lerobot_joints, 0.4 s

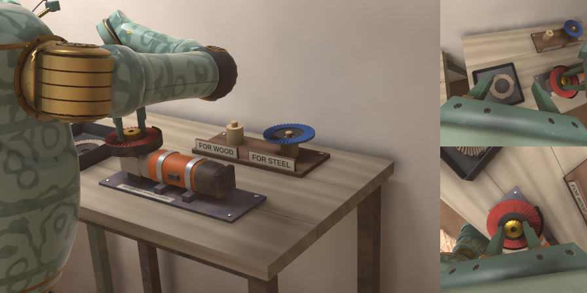R joints 84 6 -80 90 -146 122 158, 446 36 121, 0 0 -100, 88 -47 0, 38. L joints 77 70 -64 130 -134 78 10, 487 238 209, 54 -29 -79, -48 -88 0, 80. Torso joints 308. Base. Camera -576 -980 645, 74 56 -38, 58 -81 -7
{"right_j1.pos": 84.1, "right_j2.pos": 5.6, "right_j3.pos": -79.9, "right_j4.pos": 89.9, "right_j5.pos": -146.5, "right_j6.pos": 121.8, "right_j7.pos": 158.2, "right_grip.pos": 35, "left_j1.pos": 76.8, "left_j2.pos": 69.8, "left_j3.pos": -64.1, "left_j4.pos": 129.8, "left_j5.pos": -133.5, "left_j6.pos": 78.2, "left_j7.pos": 10.3, "left_grip.pos": 73, "t1.pos": 307.7, "forward.pos": 0.0, "left.pos": 0.0, "turn_left.pos": 0.0}

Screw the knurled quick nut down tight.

{"right_j1.pos": 84.0, "right_j2.pos": 5.7, "right_j3.pos": -80.0, "right_j4.pos": 89.9, "right_j5.pos": -146.4, "right_j6.pos": 121.7, "right_j7.pos": 157.8, "right_grip.pos": 44, "left_j1.pos": 76.8, "left_j2.pos": 69.8, "left_j3.pos": -64.1, "left_j4.pos": 129.8, "left_j5.pos": -133.5, "left_j6.pos": 78.2, "left_j7.pos": 10.2, "left_grip.pos": 73, "t1.pos": 307.7, "forward.pos": -0.2, "left.pos": 0.1, "turn_left.pos": 0.0}
